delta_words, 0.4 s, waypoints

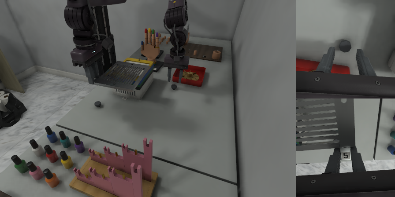R -201 321 532, 0 100 -1, -31 -1 -95, 19. L 131 437 717, 0 100 0, -96 0 27, 42. Base. Camera 495, 0 61 79, 100 0 0

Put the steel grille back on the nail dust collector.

R right 14 away 136 cw 2 close 19 L right 0 tipaway 0 B500500500
